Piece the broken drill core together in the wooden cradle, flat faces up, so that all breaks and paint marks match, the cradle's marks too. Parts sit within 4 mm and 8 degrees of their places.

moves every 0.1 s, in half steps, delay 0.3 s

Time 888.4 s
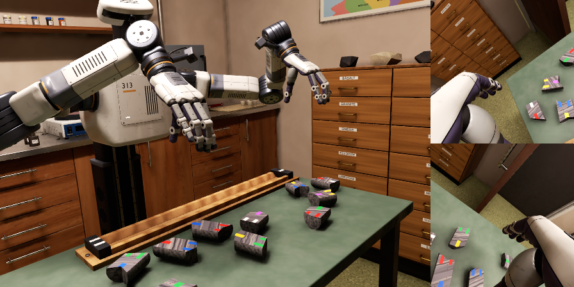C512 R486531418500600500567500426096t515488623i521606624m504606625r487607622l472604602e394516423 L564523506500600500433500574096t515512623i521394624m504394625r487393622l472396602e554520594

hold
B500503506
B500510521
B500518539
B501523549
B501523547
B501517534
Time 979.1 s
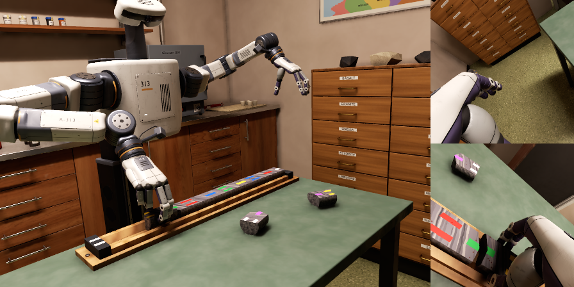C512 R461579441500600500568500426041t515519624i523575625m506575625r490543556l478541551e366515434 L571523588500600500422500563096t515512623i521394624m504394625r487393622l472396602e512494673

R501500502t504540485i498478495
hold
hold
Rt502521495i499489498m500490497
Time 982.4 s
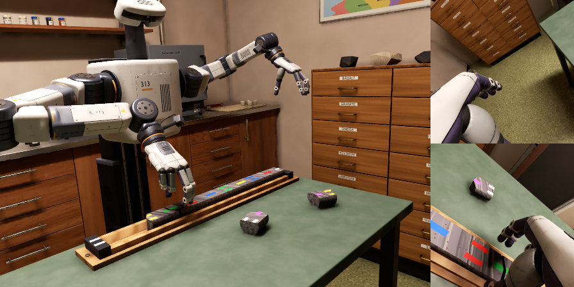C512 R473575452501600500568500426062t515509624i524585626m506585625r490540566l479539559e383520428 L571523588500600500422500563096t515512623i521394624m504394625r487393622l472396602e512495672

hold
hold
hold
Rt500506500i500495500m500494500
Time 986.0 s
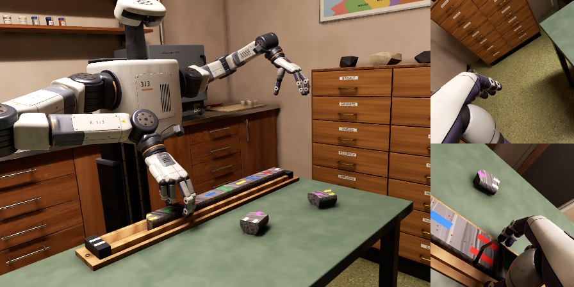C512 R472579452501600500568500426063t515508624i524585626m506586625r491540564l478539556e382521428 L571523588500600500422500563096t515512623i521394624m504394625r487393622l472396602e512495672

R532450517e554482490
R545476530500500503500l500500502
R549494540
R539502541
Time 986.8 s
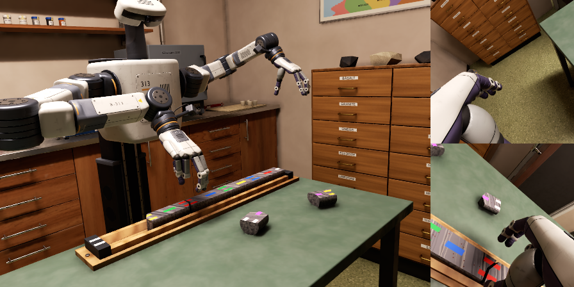C512 R482566460500600500568500426062t515509624i524585626m506586625r490540566l478539560e400519426 L571523588500600500422500563096t515512623i521394624m504394625r487393622l472396602e512494672

hold
R505518503
R511536507
R513552510
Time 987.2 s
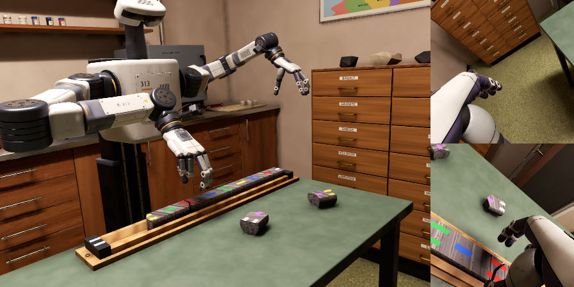C512 R483567461500600500568500426062t515509624i524585626m506586625r490540566l478539560e402519426 L571523588500600500422500563096t515512623i521394624m504394625r487393622l472396602e512494672

R512554508
R507546505
R503532503e504510502
R501516502
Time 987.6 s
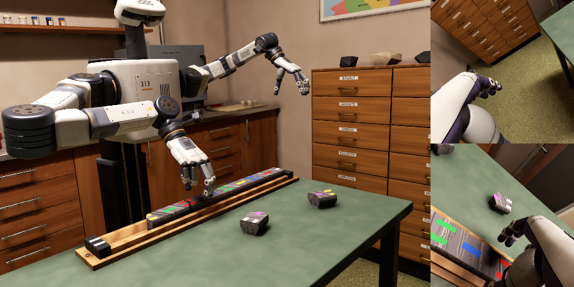C512 R485575463499600500568500426062t515509624i524585626m506586625r490540566l478539560e404524427 L571523588500600500422500563096t515512623i521394624m504394625r487393622l472396602e512494672

R500506500
hold
hold
hold
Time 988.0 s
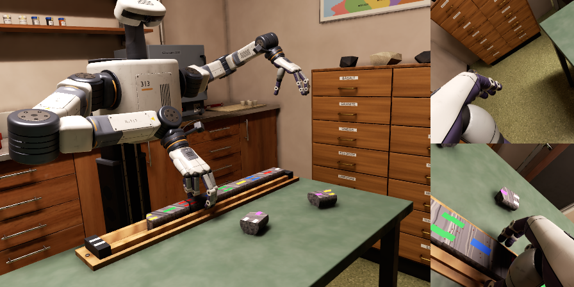C512 R485579463500600500568500426062t515509624i524585626m506586625r490540566l478539560e405526427 L571523588500600500422500563096t515512623i521394624m504394625r487393622l472396602e512494672

Rt500512500i500489500m500488500
hold
Rt500511500i500489500m500488500
Rt500498500i500498500m500498500
Rt501515497i499492498m500493497r500500499l501500499
Rt502532491i499485497m499485495r500500497l501500497
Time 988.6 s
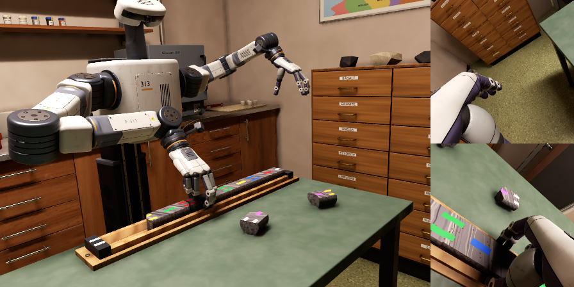C512 R485579463500600500568500426045t515517625i524576626m506576626r490540566l478539560e405526427 L571523588500600500422500563096t515512623i521394624m504394625r487393622l472396602e512494672

Rt504545483i498478494m499479492
Rr500500497l501500497
Rt505544483i498476493m499477492r500500497l501500497
R499498498
R497498497r500500497l500500498
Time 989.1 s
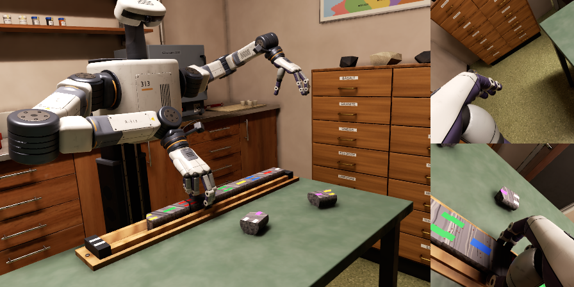C512 R485579463500600500568500426041t515519624i524575625m506575625r490540563l479539557e405526427 L571523588500600500422500563096t515512623i521394624m504394625r487393622l472396602e512494672

R496498495t504542484i497477494m499478492r500500497l500500498
R495500497t504540486i497478495m499479493l500500498
Rt503537487i498480495m499481493r500501498l500501498
Rt503536488m500482494
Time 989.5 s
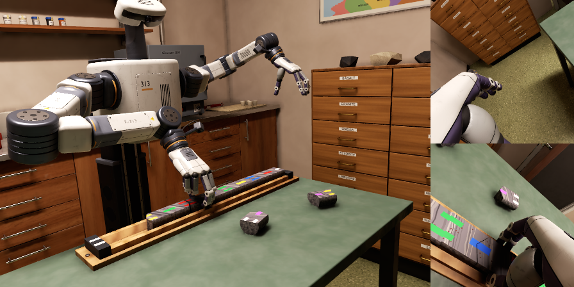C512 R485579462500600500568500426041t515519624i524575625m506574625r491540559l479539554e404525427 L571523588500600500422500563096t515512623i521394624m504394625r487393622l472396602e512494673

Rt503534489i499482495m500483494r499501499
Rt503533490i498482496m500483495r499501499l500501499
R500500500t502532490i498483496m499484495
Rr500501499l500501499
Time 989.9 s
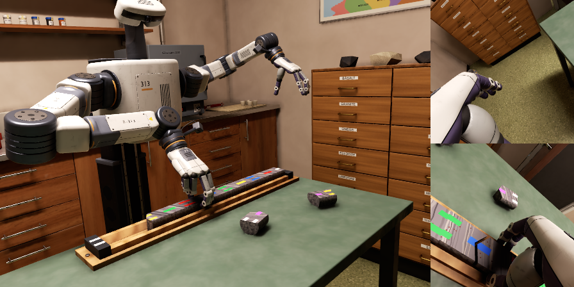C512 R484579462500600500568500426041t515518624i524574625m507574625r490541557l479540552e403525427 L571523588500600500422500563096t515512623i521394624m504394625r487393622l472396602e512494672

Rt502524494i499487497m499488496
Rt501508499i500496499m500496499
Rt500499500i500501500m501501500r500499501l500499501
Rt500497500i500503500m501503500
Rt500496500i500505500m500505500
Rt500488500i500513500m500513500r500500503l501499502
Rt500491500i500508500m499508500r500499504l501499505
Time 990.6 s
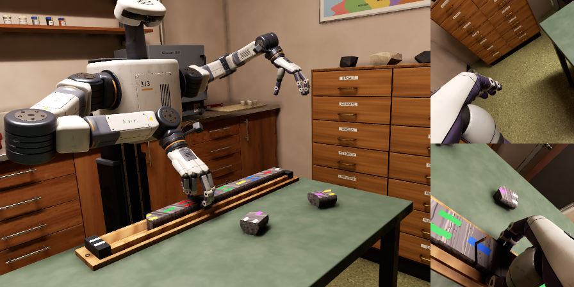C512 R484579462500600500568500426046t515516624i524576625m507576625r490541557l478540552e403525427 L571523588500600500422500563096t515512623i521394624m504394625r487393622l472396602e512494672

Rt500496500i500504500
Ri500499500m500499500r500500505l500499503
R500490500499500498500t500502500m500499500l500500502
R500476500r500501503l500500502
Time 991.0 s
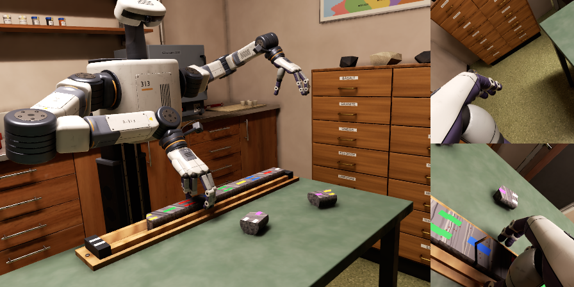C512 R484579462500600500568500426065t515506625i524586625m506586625r490540561l479539556e403525427 L571523588500600500422500563096t515512623i521394624m504394625r487393622l472396602e512494672

R501450502r500500502
R507434505l500500502
R520438518
R532460530e561484502
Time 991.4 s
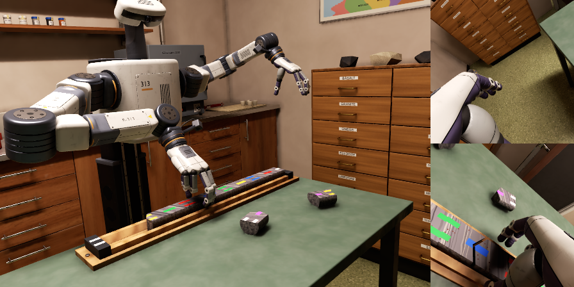C512 R484575462500600500568499426062t515508625i524585626m506585625r490540565l478539558e403524427 L571523588500600500422500563096t515512623i521394624m504394625r487393622l472396602e512494672

R543486540e575496506
R547500542
R537504532
R522502521
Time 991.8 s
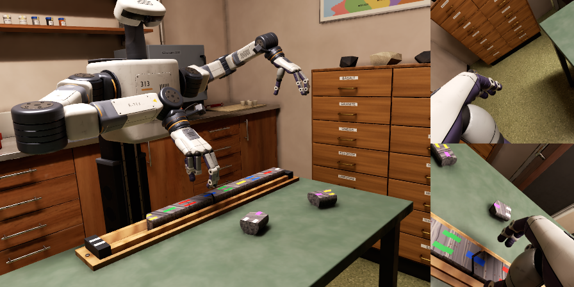C512 R490566467500600499568499426062t515508625i524585626m506585625r490540566l478539560e413521427 L571523588500600500422500563096t515512623i521394624m504394625r487393622l472396602e512494672

hold
hold
hold
hold
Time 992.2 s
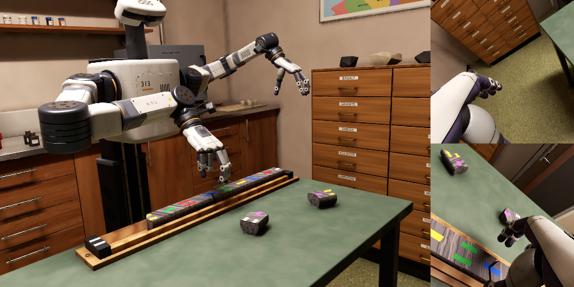C512 R495567472500600499568499426062t515508625i524585626m506585625r490540566l478539560e422522428 L571523588500600500422500563096t515512623i521394624m504394625r487393622l472396602e512494672

hold
R505518503
R509536508503500500500
R513552513
R513552513
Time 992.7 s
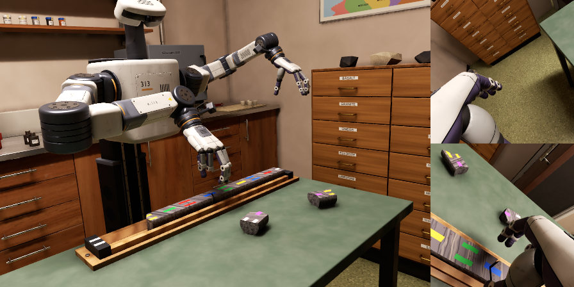C512 R495567472500600499568499426062t515508625i524585626m506585625r490540566l478539560e422522428 L571523588500600500422500563096t515512623i521394624m504394625r487393622l472396602e512494672

R509544508
R503532503e503510503
R500518500
hold
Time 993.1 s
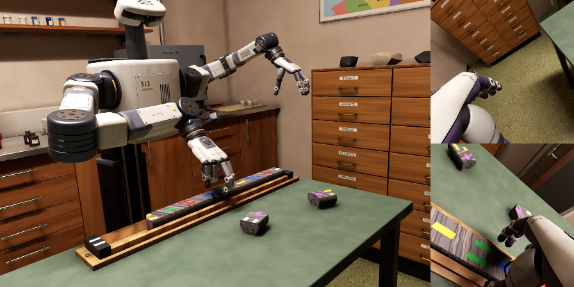C512 R497577474500600501568500426062t515508625i524585626m506585625r490540566l478539560e424528430 L571523588500600500422500563096t515512623i521394624m504394625r487393622l472396602e512494672

hold
hold
Rt500505500i500495500m500494500
Rt500512500i500488500m500488500
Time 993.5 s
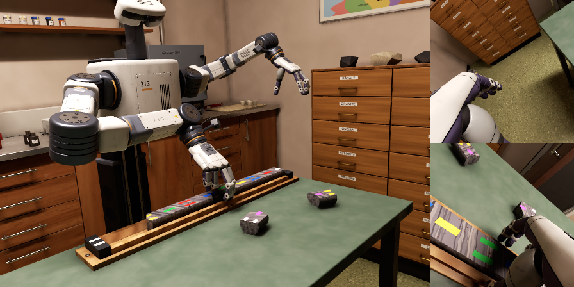C512 R497579474500600501568500426062t515508625i524585626m506585625r490540566l478539560e424528430 L571523588500600500422500563096t515512623i521394624m504394625r487393622l472396602e512494672

Rm500488500
Rt500511500i500490500m500495500
Rt500505499i500496499m500496499
Rt502523495i499489498m500489496r500501498l501500498
Rt504538487i498481495m499481493r500500497
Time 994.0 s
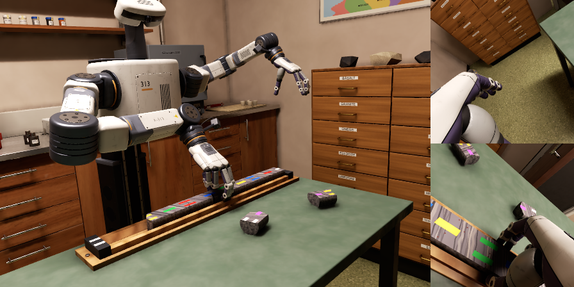C512 R497579474500600501568500426044t515517625i524575626m506576626r490540566l478539560e424528430 L571523588500600500422500563096t515512623i521394624m504394625r487393622l472396602e512494672

Rt504543484i497478494m499479492l501501497
Rt504544483i497475493m499476491r500500497
R499498498r500500497l501500497
Rl500500498
R497498497t504543483r500500497l500500498
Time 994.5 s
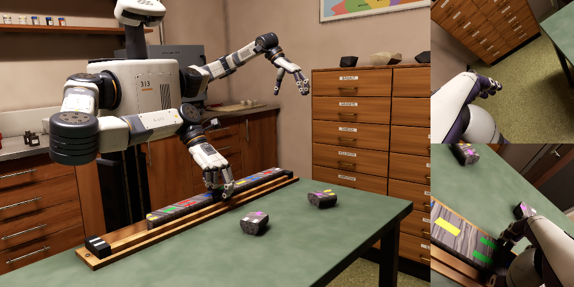C512 R497579474500600501568500426041t515519624i523575625m506575625r490540563l479540557e424528430 L571523588500600500422500563096t515512623i521394624m504394625r487393622l472396602e512494672

R497498497t504540485i498477494m500479493l500500498
R497500497t503538487i498479495m500480494r500501497l500501498
Rt503535488i498480495m500481494l500501498
R497500500t503533490i498481496m499482494l500501498
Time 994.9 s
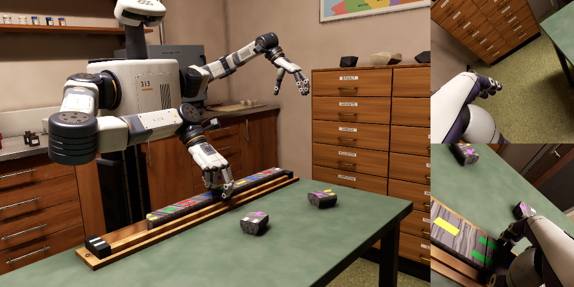C512 R497579473500600501568500426041t515519625i523575625m506574625r491540559l479540554e423528430 L571523588500600500422500563096t515512623i521394624m504394625r487393622l472396602e512494672

Rt502531491i498482496m499483495r499501499
Rt502530491i498483496m499484495r499501499l500501499
Rt502529492i499484496l500501499
R500500500r500501499
Rt502532490i498482495m499483494r500502499
Rt501517497i499491499m500491498r500501500
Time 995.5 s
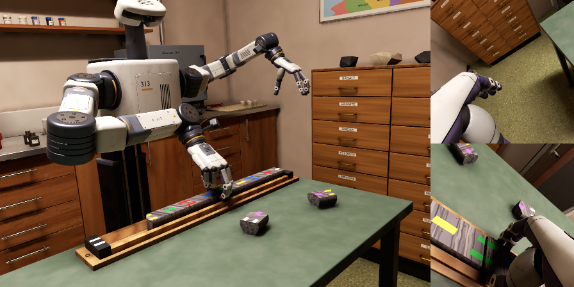C512 R497579473500600501568500426041t515518624i524575626m506575626r490542557l478541551e423528430 L571523588500600500422500563096t515512623i521394624m504394625r487393622l472396602e512494672

Rt500501500i499500500m500500501r500499501
Rt500498500i500503500m500502500
Rt500497500i500504500m500504500r500499500
Rt500491499i500510500m500510499r500499502l500499502
Rt500489500m500511500r500499504l500499503
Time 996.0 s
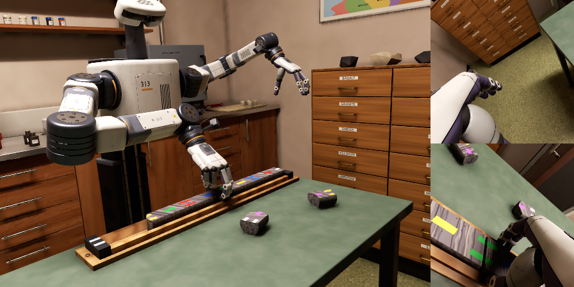C512 R497579473500600501568500426045t515516625i524576626m506576626r490542557l478542551e423528430 L571523588500600500422500563096t515512623i521394624m504394625r487393622l472396602e512494672

Rt500494500m500506500l501498506
Rt500499500i500501500m500501500r500499506l500499504
R500494500t500502500l500500503
R500484500499500498500r500500504l500500502
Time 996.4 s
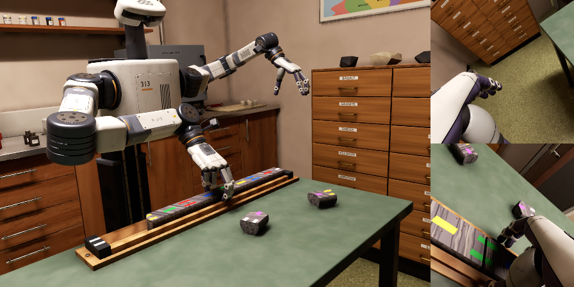C512 R497579473500600501568500426065t515506624i524585626m506586626r490541560l478540554e423528430 L571523588500600500422500563096t515512623i521394624m504394625r487393622l472396602e512494672

R503464500t500501500r500500502
R506440501499502498500
R524432498500506500500r500500501l501500501
R553444493502512499500e549472509
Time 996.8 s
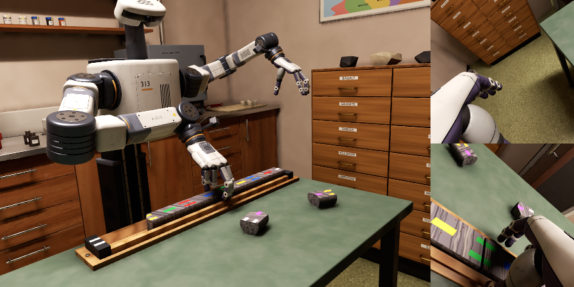C512 R497576473501600500568500426062t515508624i524585626m506585626r490540565l478540558e423527430 L571523588500600500422500563096t515512623i521394624m504394625r487393622l472396602e512494672

R592468487505518496500e568484520
R627488484506524492500l500499501e586496533
R645498482505528491500e595506544
R655504482505530491500e605504556
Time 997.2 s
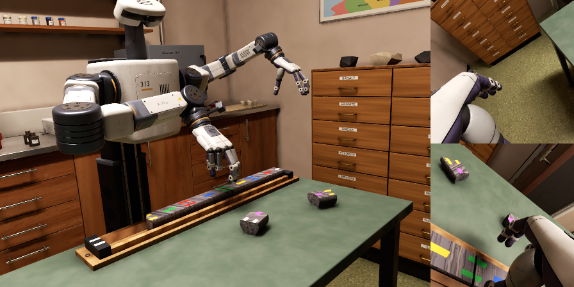C512 R506565472502600501562500422062t515508624i524585626m506585626r490540566l479540559e431522431 L571523588500600500422500563096t515512623i521394624m504394625r487393622l472396602e512495672

R655506482504530489500e602506564
R653512481504530489500e602502574
R645518482504528489500
R631520483504526489500
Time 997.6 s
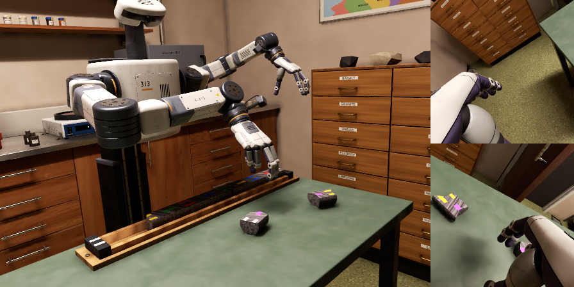C512 R535566469508600504546500411062t515508624i524585626m506585626r490540566l479539559e450523441 L571523588500600500422500563096t515512623i521394624m504394625r487393622l472396602e512495672

R601518487502520490500
R563512492499514493500
R530506496
hold
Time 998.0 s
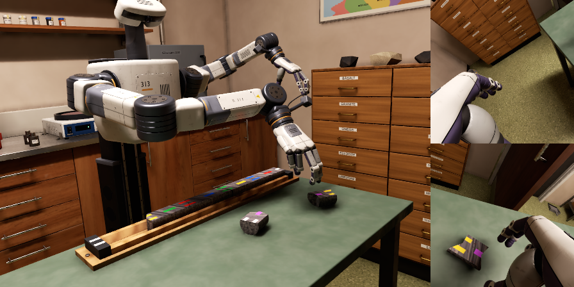C512 R560569466514599506531501405062t515508624i524585626m506585626r490540566l479539560e467523457 L571523588500600500422500563096t515512623i521394624m504394625r487393622l472396602e512495672

R502502499
hold
hold
R506518501
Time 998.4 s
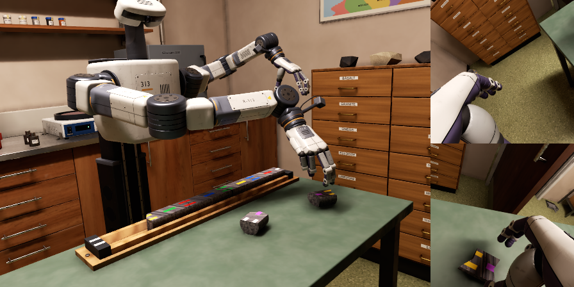C512 R564569465516599504528500404062t515508624i524585626m506585626r490540566l479539559e470524460 L571523588500600500422500563096t515512623i521394624m504394625r487393622l472396602e512495672

R513536503
R515552503502500499500
R515552503
R508546504e506516513
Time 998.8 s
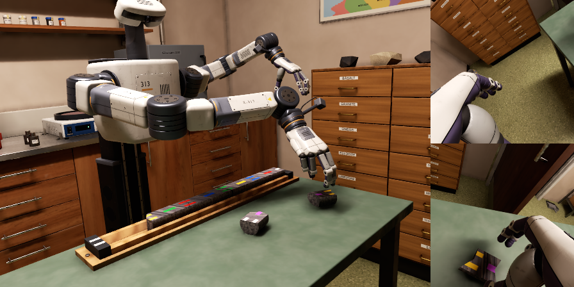C512 R565573465516599504528500404062t515508624i524585626m506585626r490540566l479539559e470525461 L571523588500600500422500563096t515512623i521394624m504394625r487393622l472396602e512495672

R504532502
R500516500
hold
hold
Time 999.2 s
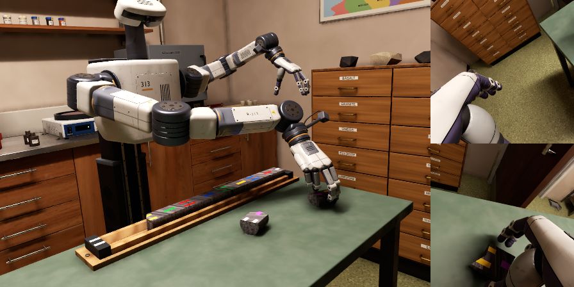C512 R567581466517598505528500404062t515508624i524585626m506585626r490540566l479539560e471529464 L571523588500600500422500563096t515512623i521394624m504394625r487393622l472396602e512495672

R500500500t500506500i500495500m500494500
Rt500512500i500489500m500488500
Rt500512500i500489500m500488500
Rt500510500m500494500
Rt500499500i500498500m500499500
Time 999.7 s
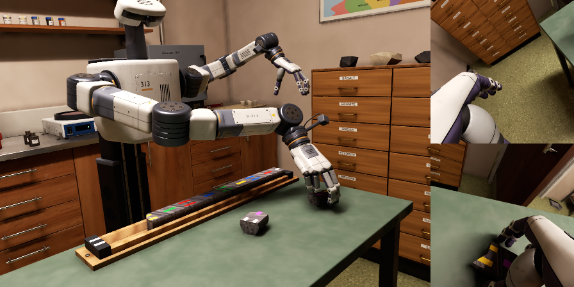C512 R567582466517598505528500404056t515511624i524582626m506582626r490540566l479539560e471529464 L571523588500600500422500563096t515512623i521394624m504394625r487393622l472396602e512495672

Rt501516497i499491498m500491497r500500499l500500499
Rt503532491i498483496m499483494r500500497l501500497
Rt504544483i498477493m499478491
R500498500t504543484r500500497l501501497
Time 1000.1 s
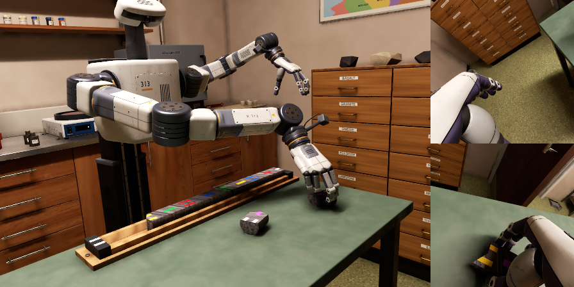C512 R567582466517598505528500404044t515516625i524575626m506575626r490540566l479539559e471529464 L571523588500600500422500563096t515512623i521394624m504394625r487393622l472396602e512495672

R500488500t504544483i498476493m499476491r500500497l501500497
R500470500r500500497l500500498
R497438500t505543483m499477491r500500497l500500498
R489416496t504540485i497478494m500479492r500500497l500500498
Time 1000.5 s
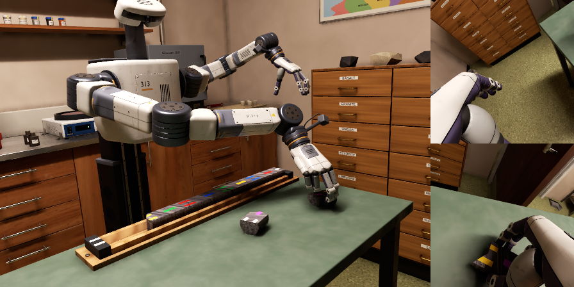C512 R567582466517598505528500404041t515518624i524574625m506574625r490540562l479539556e471529464 L571523588500600500422500563096t515512623i521394624m504394625r487393622l472396602e512495672

R464418488500496500500t504536488i498480495m500481494l500501498
R434446479500494500500t503534489i498482495m500482494r500501498l500501498e447478429
R398474467500490500500t503532491i498483496m499483495e416494406
R372490460500486500500t503531491i498483496l500501499e390502396
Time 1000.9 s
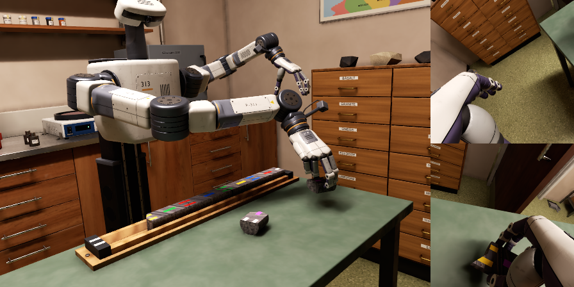C512 R564568465517598505529500404041t515518624i524574625m506574625r491540559l479539553e469524460 L571523588500600500422500563096t515512623i521394624m504394625r487393622l472396602e512495672

R358498456501484502500m499484495r499501499l500501499e372508400
R354500457501484502500t503530491i499484496m500484495e363506411
R355502458501484502500e356504424
R354502457501482502500t503534490i498482496m500483494r500502499l500501500e347498436
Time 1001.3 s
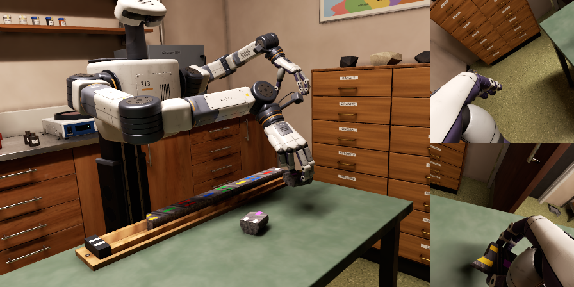C512 R543565458517598506537499407041t515518624i523574625m506574626r490541557l478541551e450523441 L571523588500600500422500563096t515512623i521394624m504394625r487393622l472396602e511494673

R354502457501482502500t503537488i498480495m499481493e340494450
R355500456501484502500t504539487m499480493e336486464
R354500457500484500500
R355500456500484500500
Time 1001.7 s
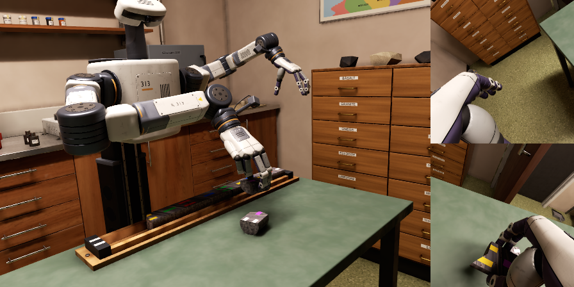C512 R515565450516598508547500412041t515518624i524574625m506574625r490542556l478542551e422523429 L571523588500600500422500563096t515512623i521394624m504394625r487393622l472396602e511494673

R358500459500484503500t504538488
R356502457500484503500
R356506457501484502500t503537488i498481495m500481493
R359508457500484500500t503536489i498482495m500482494
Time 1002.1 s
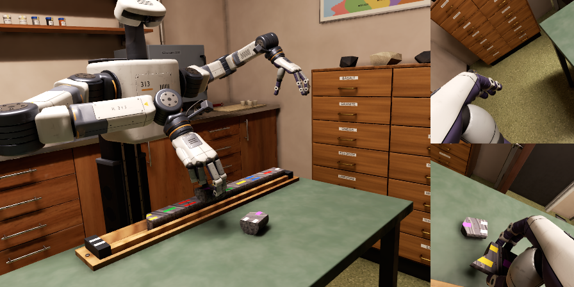C512 R487565442515598509556499417041t515518624i524573625m506574625r490543556l478542551e388520427 L571523588500600500422500563096t515512623i521394624m504394625r487393622l472396602e512495672

R372508460500486500500t503535489m499483494
R390510466500488500500
R427508477t503534490i498483496
R459504487500496500500
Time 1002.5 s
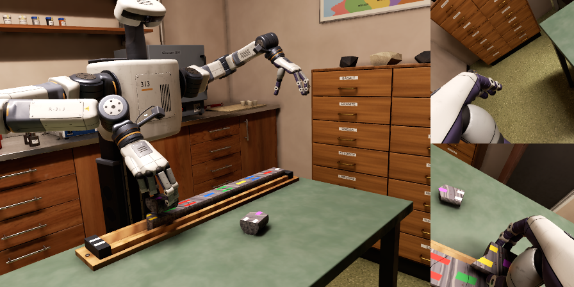C512 R460567434513599511564500423041t515518624i524573625m507574625r490543556l478542551e355510440 L571523588500600500422500563096t515512623i521394624m504394625r487393622l472396602e512495672

R485502494t503535489
hold
hold
hold
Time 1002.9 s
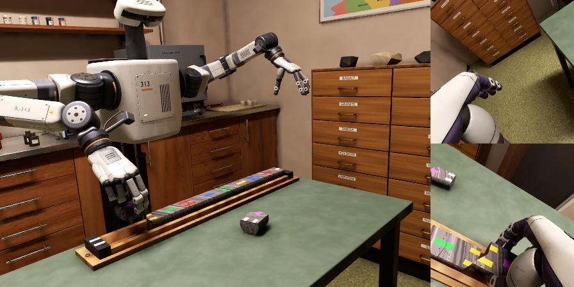C512 R450568431513598511567499426041t515518624i524573625m506574625r490543556l478542551e345505448 L571523588500600500422500563096t515512623i521394624m504394625r487393622l472396602e512495672

R501512502501500502500
R501528502
R501540502
R503542500
R503536503
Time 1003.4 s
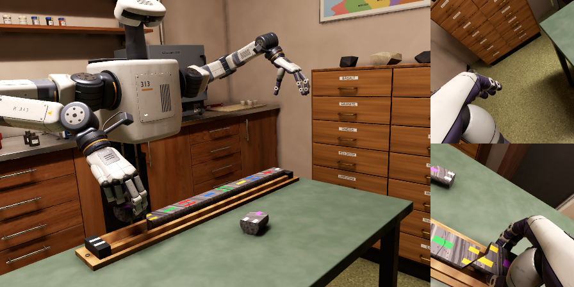C512 R450570431513598512567500426041t515518624i524573625m506574625r490543556l478542551e346506447 L571523588500600500422500563096t515512623i521394624m504394625r487393622l472396602e512495672

R504528505
R505516506
R505508503
R504502502
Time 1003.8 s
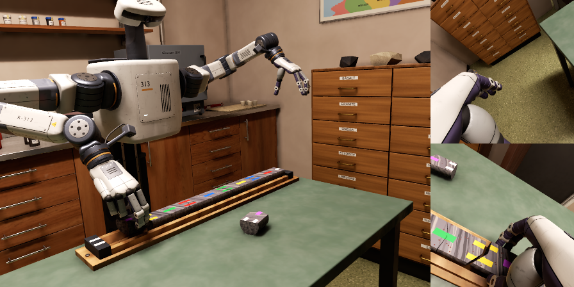C512 R451577431513598512567500426041t515518624i524573625m506574625r490543556l478542551e348507445 L571523588500600500422500563096t515512623i521394624m504394625r487393622l472396602e512495672

hold
hold
R498500501500498500500t502527493i499487497m500487496
Rt501509499i500495499m500495499
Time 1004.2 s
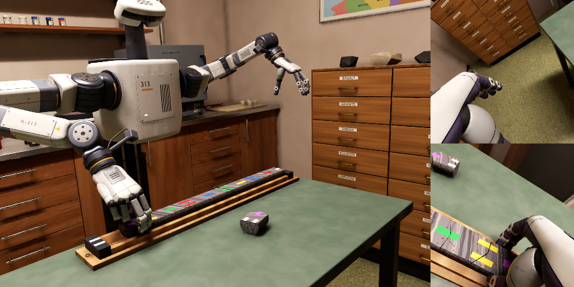C512 R452579432513598512567500426041t515518624i524573625m506574625r490543556l478542551e349508444 L571523588500600500422500563096t515512623i521394624m504394625r487393622l472396602e512495672

R500500500t500499500i500501500m500501500
Rt500497500i500503500m500503500
Rt500496500i500505500m500505500
Rt500489500i500513500m500512500r500499502l501498503
